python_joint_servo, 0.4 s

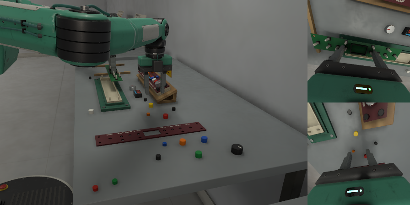R joints 83 42 -88 96 -96 88 -34, 614 -212 885, 0 0 -100, 100 -3 0, 46. L joints 74 41 -80 114 79 -95 71, 512 156 885, 0 1 -100, -1 -100 -1, 89. Torso joints 592. Base. Camera 374 -1029 1179, 26 89 -37, 96 -28 0
right.servo_j([1.442, 0.729, -1.535, 1.681, -1.676, 1.531, -0.589])
right.gripper.move(0.046)
left.servo_j([1.298, 0.721, -1.397, 1.998, 1.375, -1.653, 1.246])
left.gripper.move(0.089)
torso.move(0.592)
base.move(0.000, 0.000, 0.000)

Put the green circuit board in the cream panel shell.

left.servo_j([1.286, 0.501, -1.412, 1.973, 1.343, -1.689, 1.432])
left.gripper.move(0.077)
